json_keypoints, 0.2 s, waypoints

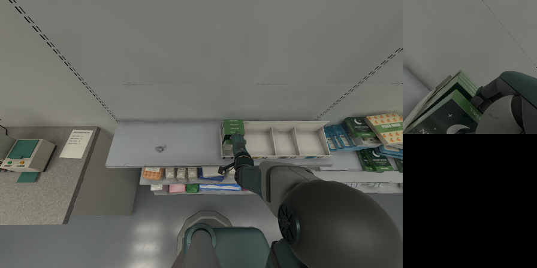R 98 543 221, 8 42 -90, 3 91 42, 22, tips 15 28 124, 21 64 125, 4 66 124. Base. Head 90 62. Camera -60 238 890, 0 47 -88, 100 0 0
{"arm": {"points": [88.5, 493.0, 329.7, 97.8, 524.4, 212.3, 99.0, 562.4, 230.1], "thumb": [14.9, 28.0, 123.7], "index": [21.1, 64.4, 125.0], "middle": [4.1, 65.8, 124.4]}, "base": [0.0, 0.0, 0.000], "head": [1.569, 1.081]}

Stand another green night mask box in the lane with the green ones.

{"arm": {"points": [88.5, 490.4, 340.8, 96.2, 524.4, 224.1, 98.2, 561.7, 242.5], "thumb": [15.1, 28.8, 123.6], "index": [21.0, 63.4, 124.9], "middle": [4.1, 65.3, 124.2]}, "base": [0.0, 0.0, -0.001], "head": [1.567, 1.081]}
